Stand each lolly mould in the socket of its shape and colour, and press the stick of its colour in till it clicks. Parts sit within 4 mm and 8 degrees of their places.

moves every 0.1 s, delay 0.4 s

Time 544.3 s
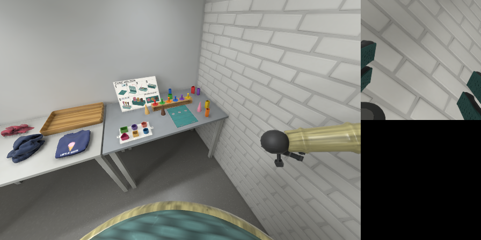C541 R624628338569566530438532572112e662516265

hold
R499500500 B503500502
B511500509
B521500518
B531501526
R499501504 B541501534
B549502540
B555502546
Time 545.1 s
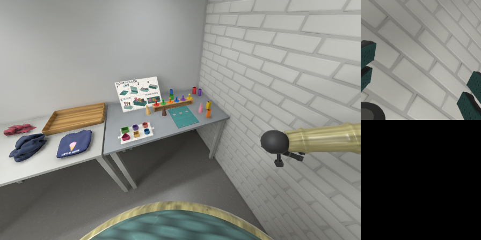C541 R624628338569565531438531572112e662516267

B562503550
R498500502 B565503553
B567503554
B567503555
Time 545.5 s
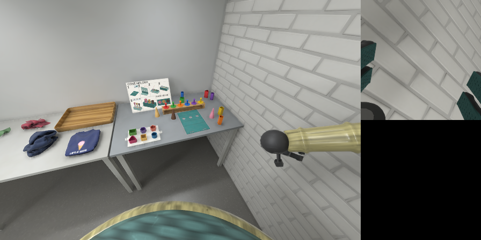C541 R624628338569566531438531572112e662516260

B565503554
B562503551
B557503546
R499499499 B550502540
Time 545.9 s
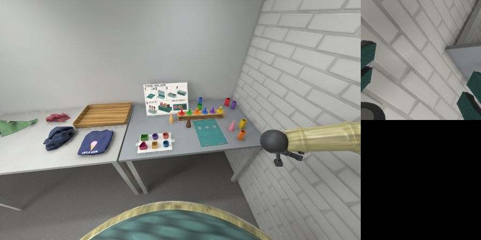C541 R624628338569566530438532572112e662516259

B542502533
B533501527
B522501517
R501499497 B511501509
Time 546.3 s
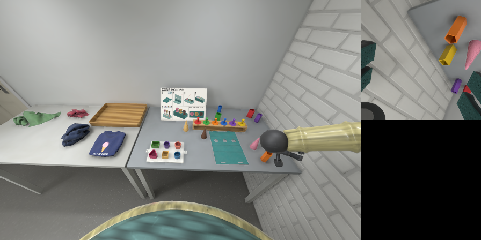C541 R624628338569566530438532572112e662516260

hold
hold
hold
hold
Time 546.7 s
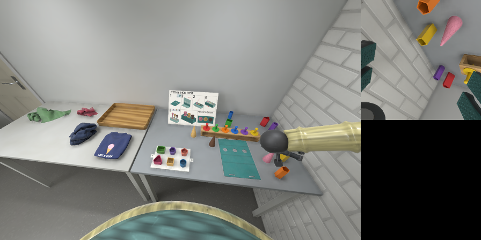C541 R624628338569566530439532572112e661516265

hold
R499499499
hold
hold
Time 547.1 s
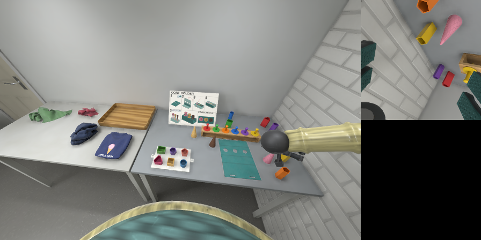C541 R625628338569566530438532572112e662516265

hold
R501500501500499500460 B500500500
R506501507498495498460
R511503514496490496460
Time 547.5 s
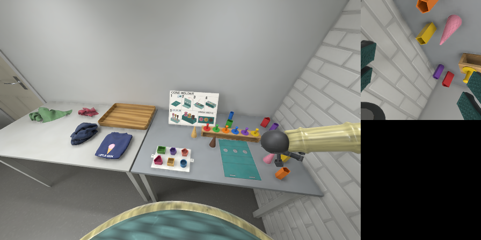C541 R624628338569566530438532572112e662516265

R515505518495486495475
R516506520494483495500
R516505519494482495500
R515504518494483495500
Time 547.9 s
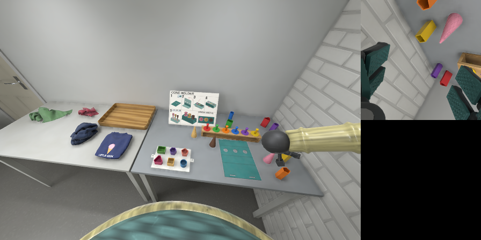C541 R626628340569565533435534568075e662516265

R514504517494483494500
R513504517494483494500
R513504517494483494500
R512505516494483495500
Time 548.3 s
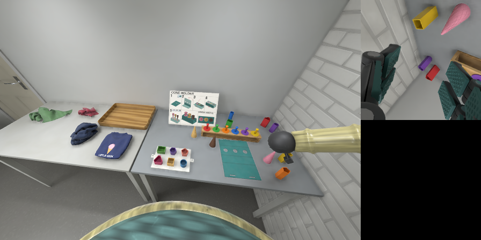C541 R633631348564563544424545547064e662515262

R513504515493483495500
R512504515493483495500
R511504515494483494500
R511504514494483494500
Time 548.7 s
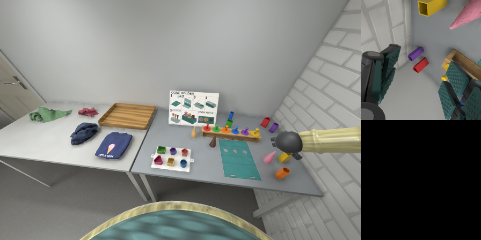C541 R639633356557563553419555522064e662513260

R511504514494483495500
R511504514494483495500
R511504513494483494500
R511503514494483493500
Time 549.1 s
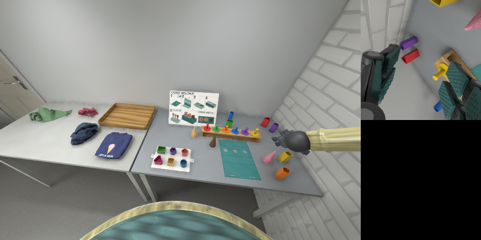C541 R645635363548564561422563495064e661510258

R511504514494484492500
R510504513495485491500
R510505513495484491500
R510504513494484491500
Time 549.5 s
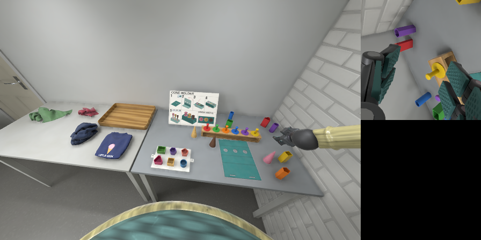C541 R649637368538566565431567473064e658507259

R510503513494484491500
R510504513495484491500
R511505513495485491500
R511504512495485491500
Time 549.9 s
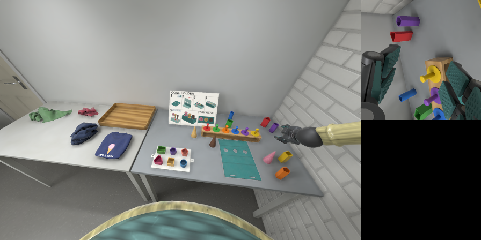C541 R655640375529567568451572450064e655505264

R510504513494484492500
R510504513494484492500
R510504513494485492500
R510505513493485492500
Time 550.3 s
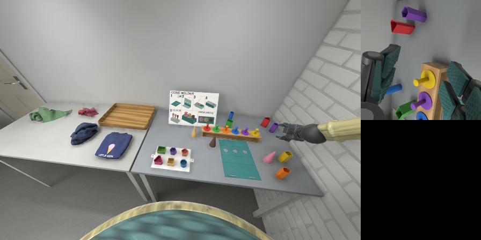C541 R659641380523569569472572437064e653505269

R511504513493484492500
R511504513493484492500
R511505512493484492500
R511505513493484492500
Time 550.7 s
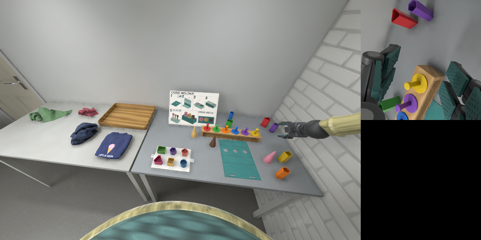C541 R664644387515574566501567426064e651506275

R511504514493485492500
R511505514493485492500
R511505513493484492500
R511505513493484493500
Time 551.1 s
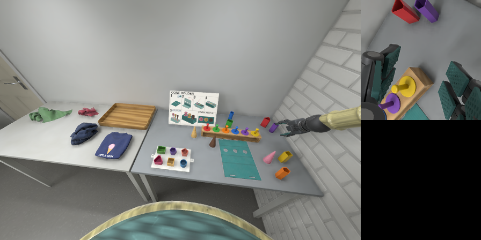C541 R669646392509578561524558422064e650508281

R512505514493485493500
R512505515493485492500
R512505515493484492500
R511505515493484492500
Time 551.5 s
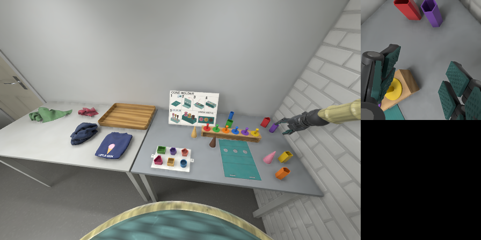C541 R675649398504585553552544427064e649512286

R513506515493485492500
R514506516494485492500
R514507517494484492500
R515507517493484492500
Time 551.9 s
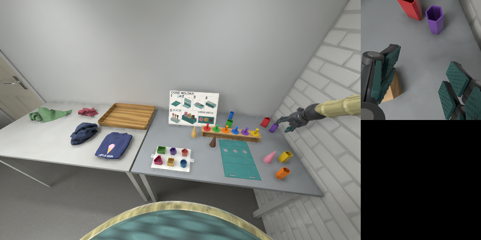C541 R680651405502590544572529438064e650519293

R516507518493485492500
R515507519494486492500
R514507517495488493500
R512506514496491495500
